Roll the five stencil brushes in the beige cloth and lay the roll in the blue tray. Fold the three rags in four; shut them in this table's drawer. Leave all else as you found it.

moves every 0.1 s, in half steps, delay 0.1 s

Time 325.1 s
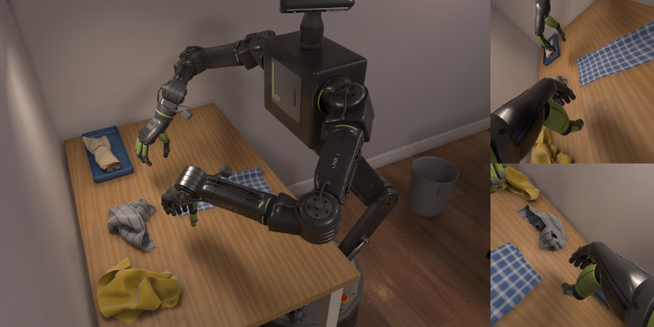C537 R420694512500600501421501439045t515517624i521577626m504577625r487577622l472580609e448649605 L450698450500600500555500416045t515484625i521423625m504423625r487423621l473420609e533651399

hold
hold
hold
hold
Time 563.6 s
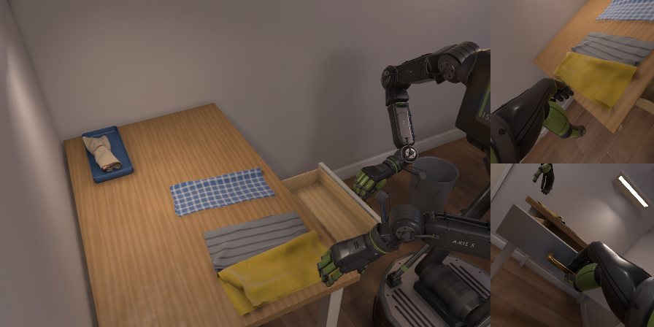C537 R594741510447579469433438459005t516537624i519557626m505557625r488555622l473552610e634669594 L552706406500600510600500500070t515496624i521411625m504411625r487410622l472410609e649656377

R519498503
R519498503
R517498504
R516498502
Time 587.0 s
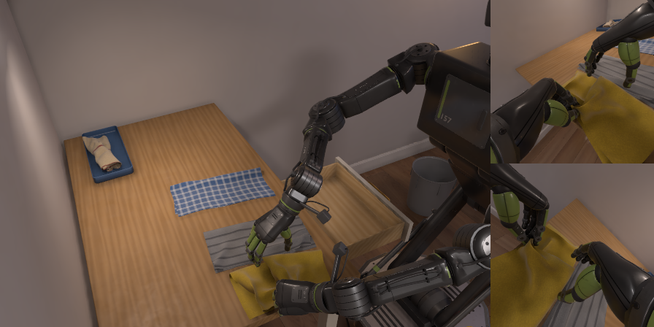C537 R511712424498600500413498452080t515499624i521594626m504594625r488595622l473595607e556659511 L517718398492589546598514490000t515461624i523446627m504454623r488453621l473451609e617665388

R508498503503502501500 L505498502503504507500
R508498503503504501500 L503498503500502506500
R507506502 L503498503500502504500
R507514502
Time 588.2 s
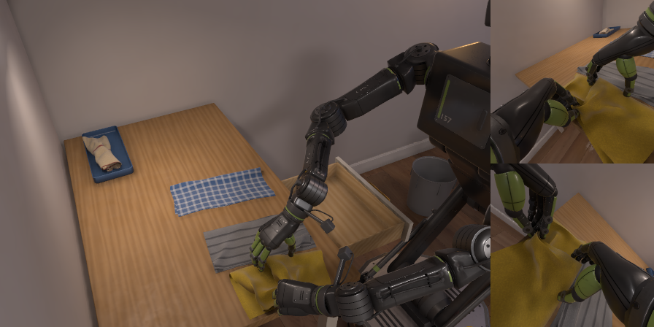C537 R513718425497600501412498453080t515499624i521594626m504594625r488595622l473595607e557661510 L517718398489588547597519487000t515460624i523446627m504454623r488453621l473451609e617666389

hold
R501502502
R501508502
R503514503
R505514502
R503512501
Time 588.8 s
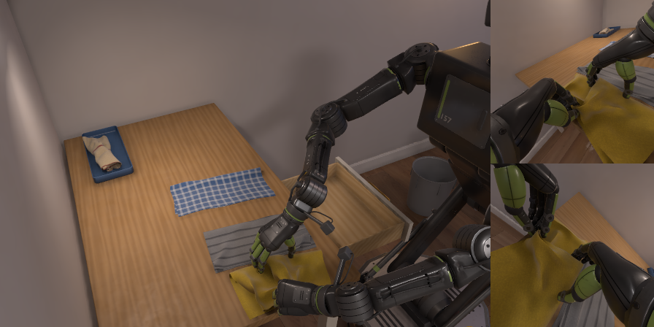C537 R513720425497600501412498453080t515499624i521594626m504594625r488595622l473595607e558662510 L517718398489588547597519487000t515460624i523446627m504454623r488453621l473451609e617666389

R503514503
Rt501501500
R503510503
hold
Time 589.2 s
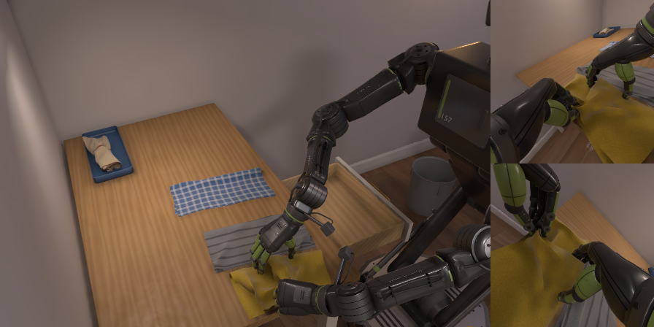C537 R513721425498600501412499453080t514499624i521594626m504594625r488595622l473595607e558662510 L518718398489588547597519487000t515460624i523446627m504454623r488453621l473451609e617666389

Rt501501501
R504508505t501502501m500501500 L503496501
Ri501500499
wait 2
Rt502501500i500500501
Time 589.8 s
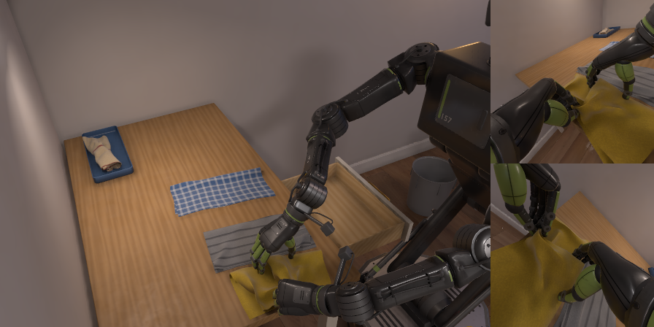C537 R514721425498600501412499453080t514499624i521594625m504595625r488595622l473595607e558662510 L518718398489588547597519487000t515460624i523446627m504454623r488453621l473451609e617666389

Rm500500501
hold
Rt501506500i500496500m500495500r500495500l500496502
R503508503500500500500
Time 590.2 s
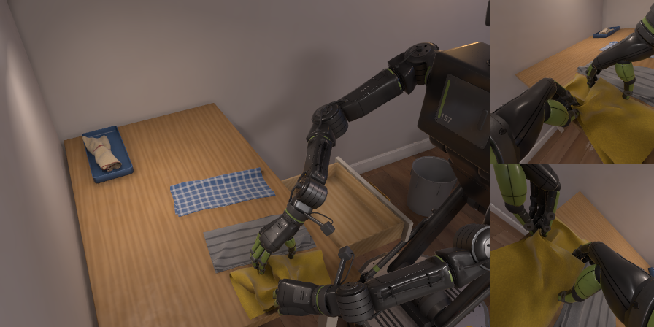C537 R514720425498600501412499453080t515499624i521594626m504594626r488595622l473595607e558662510 L518718398489588547597519487000t515460624i523446627m504454623r488453621l473451609e617666389

R501508502501500497500
Rt501507501i500496500m500495501r500495500l500495501
R499508503t500507501i500495500m500495501r500495500l500493501
R499508503t500506500m500495500r500495500
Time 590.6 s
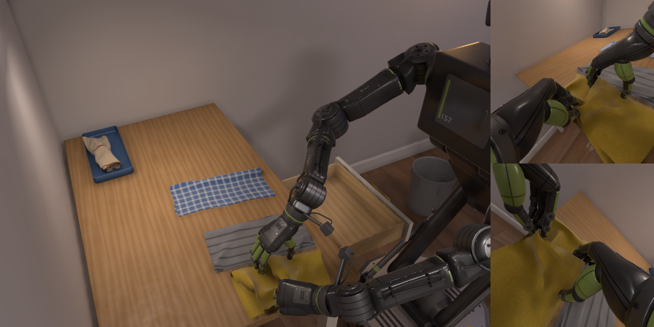C537 R513720424499600501412499453072t515503624i521590625m504590625r488588622l473589609e558662509 L518718398489588547597519487000t515460624i523446627m504454623r488453621l473451609e617666389

Rt500505500i500495500m500495500r500495500l500495500
R501508502i500495500m500495500r500495500l500496500
R499508503t501506500m500495500r500495500l500496500
R499508503i500495500m500495500r500495500l500496500
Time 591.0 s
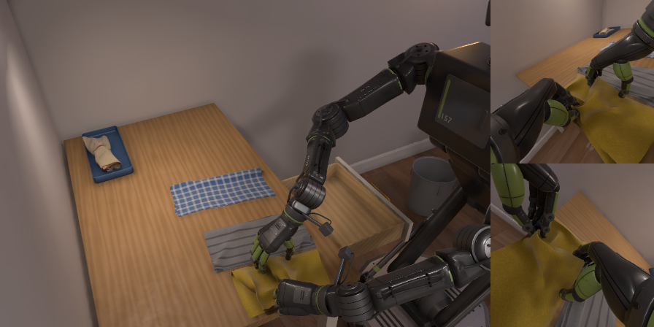C537 R512720424499600501412499453064t514505624i521585625m504585625r488581622l473581609e558662509 L518718398489588547597519487000t515460624i523446627m504454623r488453621l473451609e617666389

R499508503t501506500i500495500m500495500r500495500l500496500
R499508503t500506500i500495500m500495500r500495500l500496500
R499508503t500506500i500495500m500495500r500495500l499496500
R499508503t500506500i500495500m500495500r500495500l499496500
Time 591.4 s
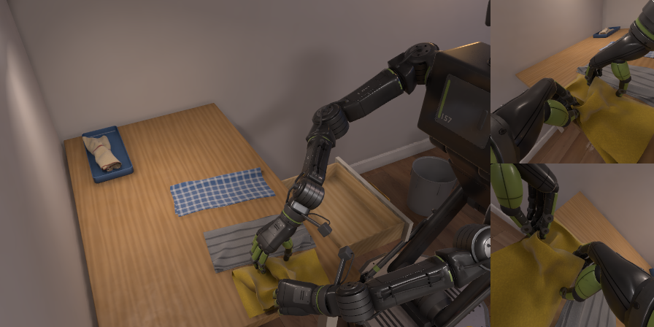C537 R512720424499600501412499453056t514509624i521581625m504579625r488575622l473577609e558662508 L518718398489588547597519487000t515460624i523446627m504454623r488453621l473451609e617666389

Rt501506500i500495500m500496500r500495500l500496500
R501508502t501506500i500495500m500496500r500495500l500495500
R499508503t501506500i500501500m500496500r500495500l500495500
R499508503t500501500m500496500r500495500l500495500
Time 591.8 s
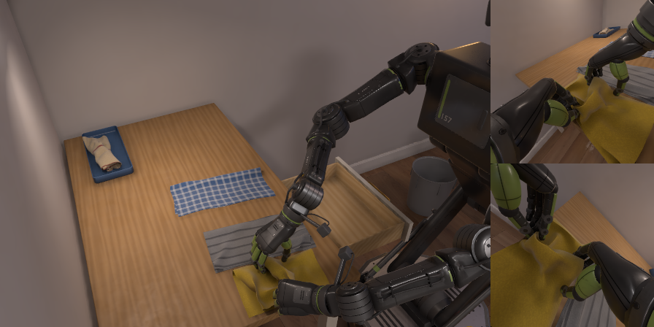C537 R511720423499600501412499453048t515513624i521578625m504575625r488569622l472571609e558661507 L518718398489588547597519487000t515460624i523446627m504454623r488453621l473451609e617666389

Rm500496500r500495500l500495500
R499508503m500496500r500495500l500495500
R499508503m500496500r500495500l500495500
R499508503m500495500r500495500l500495500
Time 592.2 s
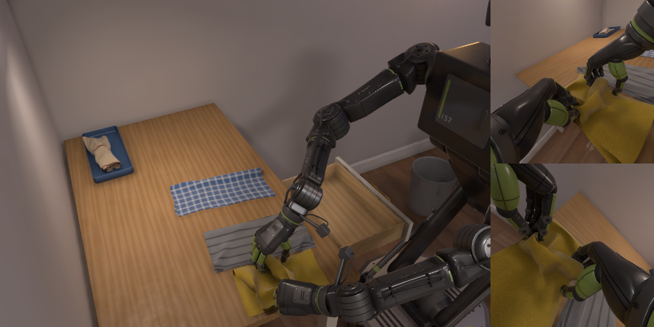C537 R511720423499600501412499453048t515511624i521577625m504572625r488563622l472565609e558661507 L518718398489588547597519487000t515460624i523446627m504454623r488453621l473451609e617666389

R499508503r500495500l500495500
R499508503m500495500r500495500l500495500
R499508503m500495500r500495500l500495500
R499508503r500495500l500495500
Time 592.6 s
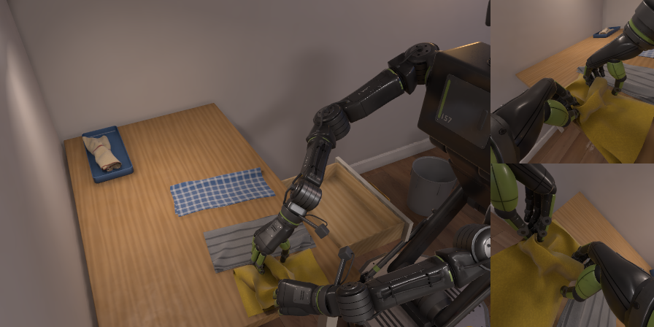C537 R510720423499600501412499453047t514510624i521577625m504568625r488557622l472559609e559661506 L518718398489588547597519487000t515460624i523446627m504454623r488453621l473451609e617666389

R499508503m500495500r500495500l500494500
R499508503m500495500r500494500l500494500
R499508503m500495500r500494500l500494500
R499508503m500495500r500494500l500495500
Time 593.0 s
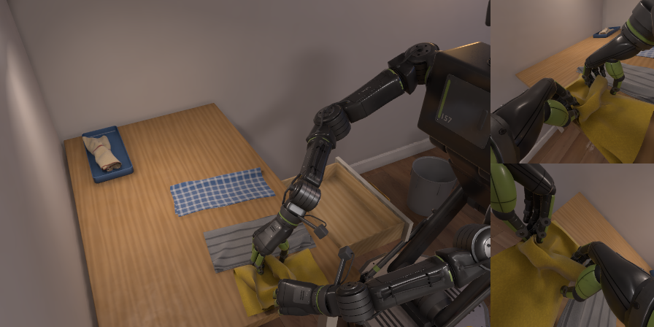C537 R509720422498600501412499453045t514511624i521577625m504565625r488552622l472553609e559661505 L518718398489588547597519487000t515460624i523446627m504454623r488453621l473451609e617666389

R499508503m500495500
R499508503t501508500i500499500m500499499r500516499l499511500
R499508503t501513499i500496500m500499499l500517500
Rt501516499i500494500m500498499r500515500
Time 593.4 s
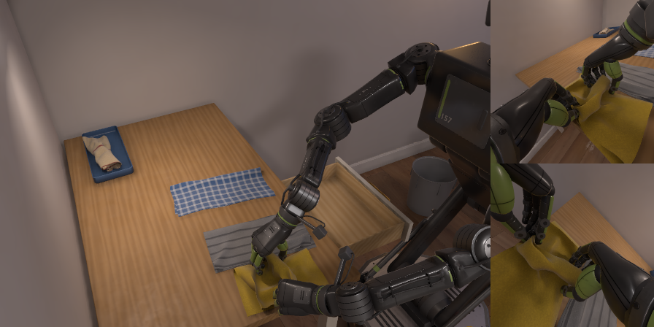C537 R509720422499600501412499453039t514514624i521576625m504562625r487559621l472558610e559660504 L518718398489588547597519487000t515460624i523446627m504454623r488453621l473451609e617666389

R499506503t501514499i500494500r500504500l501507499
R499506503t501510499i500494500m500496500r500499500l500500499
R499508503t501507499i500494499m500496500r500496500l500497500
Ri500494499m500496500l500497500
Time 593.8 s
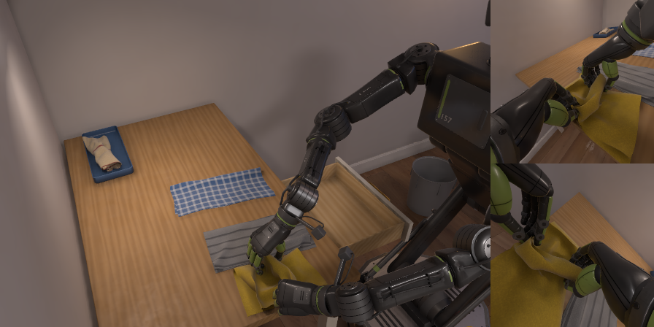C537 R508720421498600501412499453022t515528623i521572625m504559624r487563621l472564609e559660504 L518718398489588547597519487000t515460624i523446627m504454623r488453621l473451609e617666389

Rt500504500i500494500m500497500r500497500l500497500
Rm500497500r500498500l500497500
Rt500503500i500496500r500497500
Rt500504499i500495499m500497500r500497500l500497500
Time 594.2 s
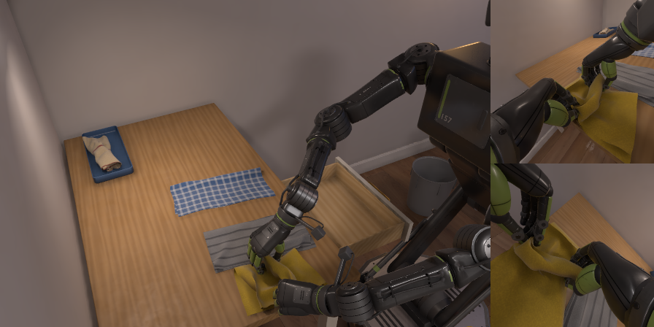C537 R508720421498600501412499453014t516532623i521567625m504554624r487559622l472560609e559660504 L518718398489588547597519487000t515460624i523446627m504454623r488453621l473451609e617666389

Rt500504499i500495499m500497500r500496500l500497500
R505508507m500497500l500497500
Rt500503500i500497500
R504508505i500497500m500498500r500498500l500498500
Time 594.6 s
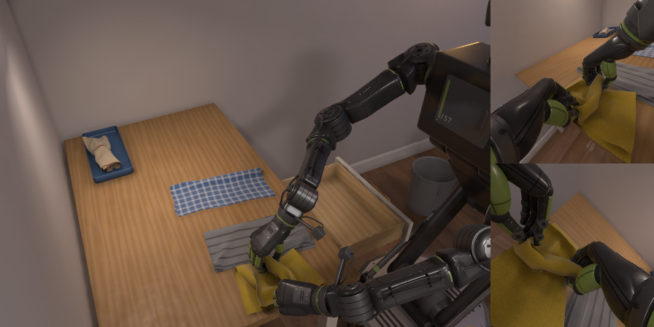C537 R508721421498600501412499453006t516535622i521563624m504551624r487555622l472557609e559660504 L518718398489588547597519487000t515460624i523446627m504454623r488453621l473451609e617666389

Rt500503500m500498500l500498500
Ri500497500m500498500r500498500l500498500
Rt500503500i500497500m500497500r500498500l500498500
Rt500504499i500496500r500498500l500498500
Rt501509497i500494499m500496499r500498500l500498500
Rt501513496i500492498m500494498r500498500l500498500
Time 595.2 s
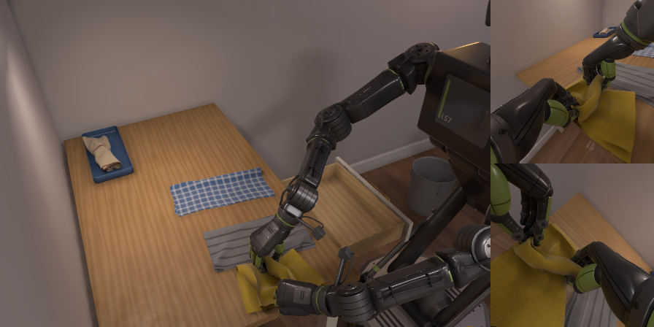C537 R508721421498600501412499453003t516536623i521560625m504549625r487552622l472554609e559660504 L518718398489588547597519487000t515460624i523446627m504454623r488453621l473451609e617666389

R504508505t501513496r500498500l500498500
R504506505t501513496i500494498
R503498507499498496500t501514495i500494498m501494498r500498500l500498500 L501490502497498499500
R503488507494492496500m501493498 L503474503492496497500
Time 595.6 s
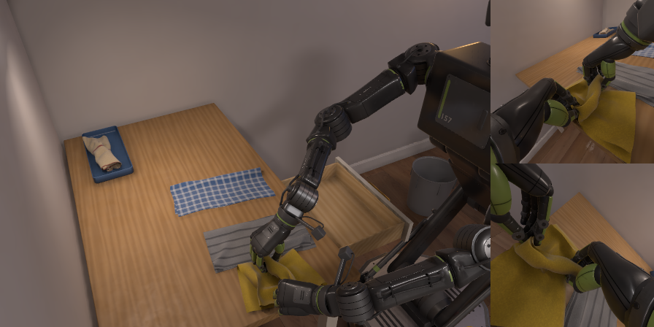C537 R508720422499600501412500453000t517539623i521557624m503549625r487550622l473552609e559660504 L518717398489588547597519488000t515460624i523446627m504454623r488453621l473451609e618666388

R501474508492488495500i500494498 L505462502489496494500
R501464508491486493500r500499500l500499500 L506458504489496494500e511482472
R502462506492486495500t499511496i499493498r500499500l500499500 L506458504490496495500e507478474
R502464506492486495500 L508462503492496495500
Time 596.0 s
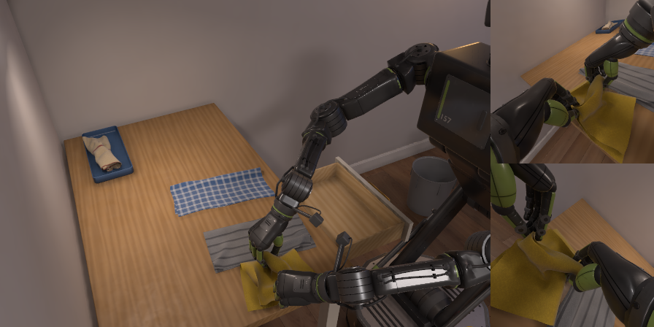C537 R508716423503600496416500445000t518541622i521557624m504547625r487548622l473550609e557660509 L518711398491591540598514489000t515460624i523446627m504454623r488453621l473451609e620664383

R501464504493486494500r500499500l500499500 L507460502492496495500
R502466506493486494500t499512496r500499500l500499500 L507462502492498495500
R502466506494486496500i500493498 L507460502492498497500
R502464506496488495500 L506460504494498496500
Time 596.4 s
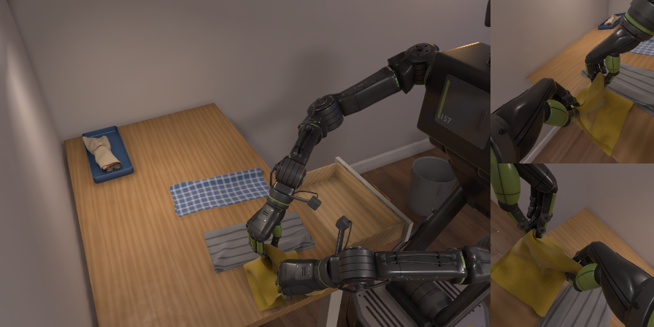C537 R508708423508599491423500436000t518541622i521557624m503547626r487547622l473549609e555657514 L519702398493594534599510491000t515460624i523446627m504454623r488453621l473451609e622659378

R504462505496488495500i500492497 L508458503492498495500
R504460505496488495500t499512495 L508456503491496493500
R504458505494488496500 L506454504491496493500
R503454503494488496500 L506452504491498493500
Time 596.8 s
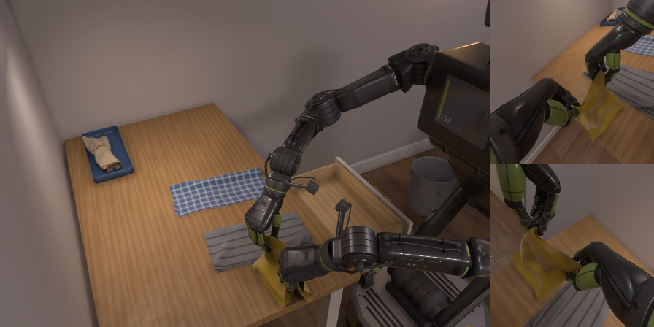C537 R509700423512599489429501429000t518541623i521557625m503547626r487547622l473549609e553654516 L520693398497596528600505493000t514460624i523446627m504454623r488453621l473451609e622654376

R504456505496488495500 L506452504492498495500
R504458505497488497500 L505456502492498495500
R504464505497490497500 L505462502493498494500
R503472503499494496500e495482498 L505470502496498495500
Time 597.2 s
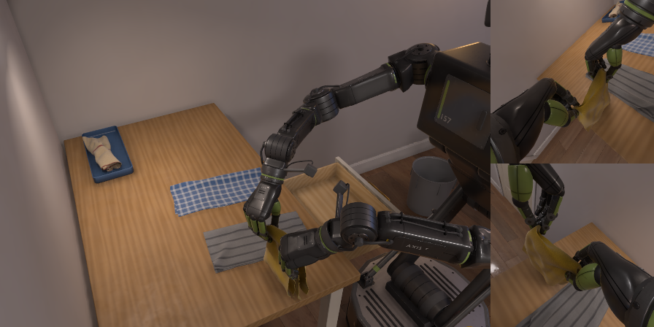C537 R510691424516598487436500424000t518541622i521557625m503547626r487547622l473549609e552652517 L521684398500597522600501495000t514460624i523446627m504454623r488453621l473451609e620649375

R501482502499496498500 L505482502497500497500
L503490501
hold
hold
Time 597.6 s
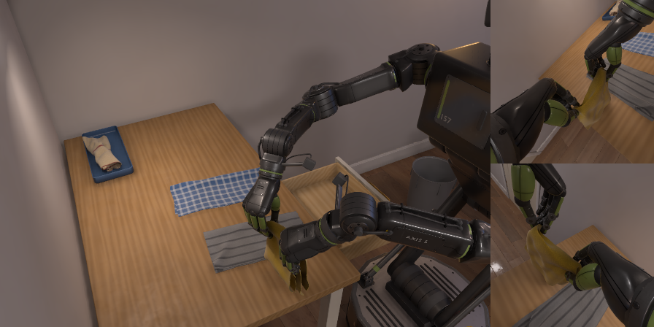C537 R510689424517598487437501422000t518541622i521557625m503547626r487547622l473549609e551650517 L521682398502598521600499495000t514460624i523446627m504454623r488453621l473451609e619647375

hold
hold
hold
hold
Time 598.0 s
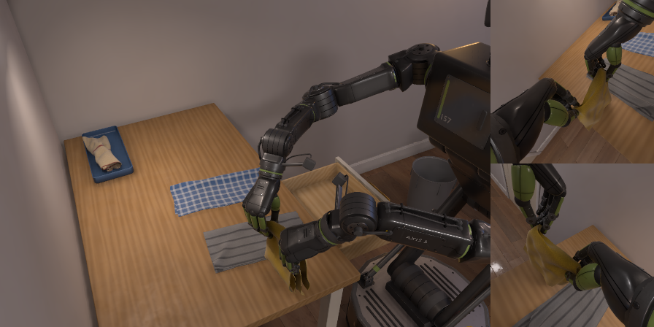C537 R510689424517598487437501422000t518541622i521557625m503547626r487547622l473549609e551650517 L521682398502598521600499495000t514460624i523446627m504454623r488453621l473451609e619647375

hold
hold
hold
R503496503
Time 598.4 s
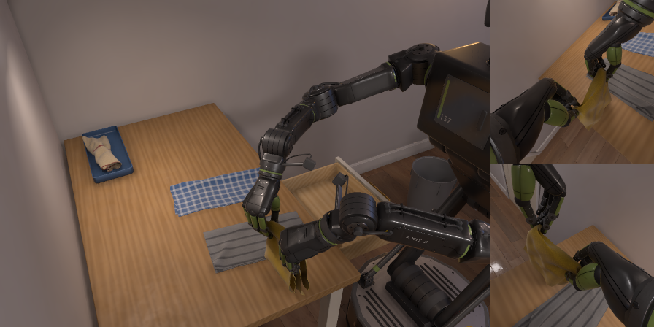C537 R510689424517598487437501422000t518541622i521557625m503547626r487547622l473549609e551650517 L521682398502598521600499495000t514460624i523446627m504454623r488453621l473451609e619647375

hold
hold
hold
hold
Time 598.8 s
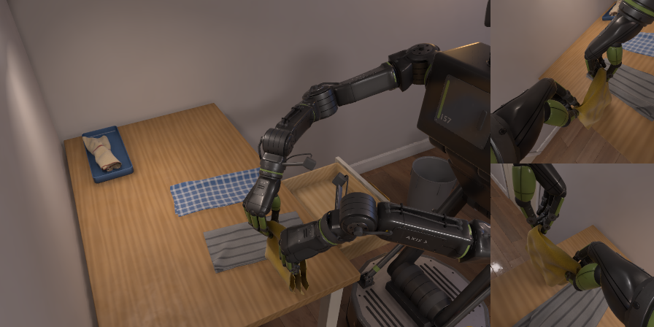C537 R510689424517598487437501422000t518541622i521557625m503547626r487547622l473549609e551650518 L521682398502598521600499495000t514460624i523446627m504454623r488453621l473451609e619647375

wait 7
B496494500
B488483500
R503496507 B480471501
B473462500
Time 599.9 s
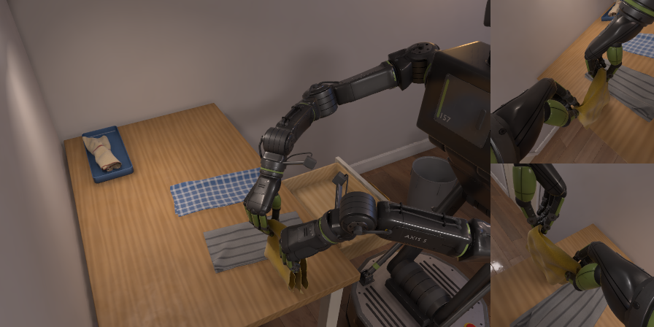C537 R511690430517598488437501422000t518541622i521557625m503547626r487547622l473549609e552650526 L523683404502598522600499495000t514460624i523446627m504454623r488453621l473451609e621647382

B468455500
B465451500
B465451501
L500502496500498500500 B467454501
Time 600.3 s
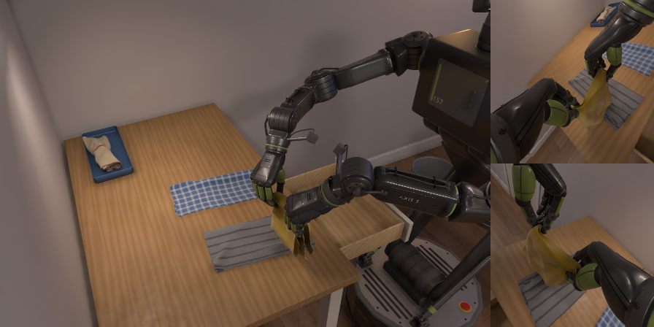C537 R515689454517598487437501422000t518541622i521557625m503547626r487547622l473549609e556650544 L527682428502598521600500495000t514460624i523446627m504454623r488453621l473451609e624647400

B471459501
B478468500
B485479500
B493491500
